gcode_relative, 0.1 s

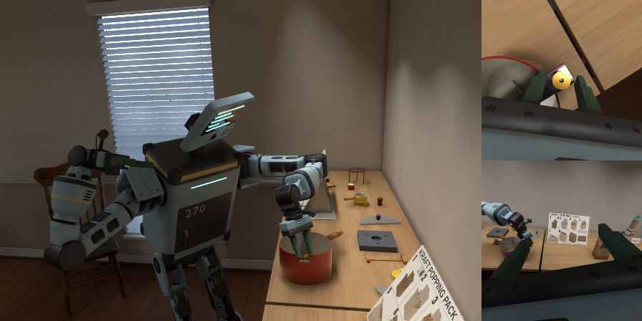R 255 -320 525, 81 58 -7, 57 -74 35, 110. L 527 123 153, 38 -2 -92, -7 -100 -1, 44. Base. Camera 1354 -792 838, -76 60 -27, 63 77 -5

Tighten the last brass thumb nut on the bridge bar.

T2 G91 G1 X-0.4 Y0.8 Z-0.5 A0.2 B3.5 C-0.1 S43.8
